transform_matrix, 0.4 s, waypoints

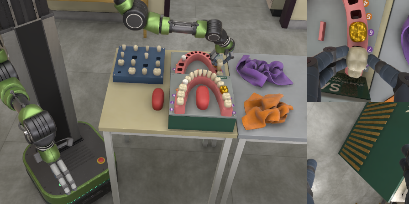R 617 -220 162, 53 0 -85, 85 0 53, 126, tips 0 -75 146, 12 74 147, -12 74 147. L 444 713 105, -20 14 -97, 57 82 0, 26, tips 0 21 145, 12 -21 146, -12 -22 147. Base. Camera 1276 -369 1153, -55 44 -71, 62 79 1
right matrix: -0.001 0.851 0.526 0.617 1.000 0.001 0.001 -0.220 0.000 0.526 -0.851 0.162; gripper: 0.126; thumb: 0.000 -0.075 0.146; index: 0.012 0.074 0.147; middle: -0.012 0.074 0.147
left matrix: -0.797 0.569 -0.201 0.444 0.552 0.822 0.139 0.713 0.244 -0.001 -0.970 0.105; gripper: 0.026; thumb: 0.000 0.021 0.145; index: 0.012 -0.021 0.146; middle: -0.012 -0.022 0.147
base: 0.000 0.000 0.000

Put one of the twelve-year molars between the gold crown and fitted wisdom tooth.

right matrix: -0.001 0.851 0.526 0.618 1.000 0.000 0.002 -0.220 0.002 0.526 -0.851 0.162
left matrix: -0.803 0.562 -0.195 0.445 0.545 0.827 0.138 0.713 0.239 0.004 -0.971 0.080; gripper: 0.011; thumb: 0.000 0.003 0.138; index: 0.012 -0.007 0.142; middle: -0.012 -0.006 0.141
base: 0.000 0.000 -0.001
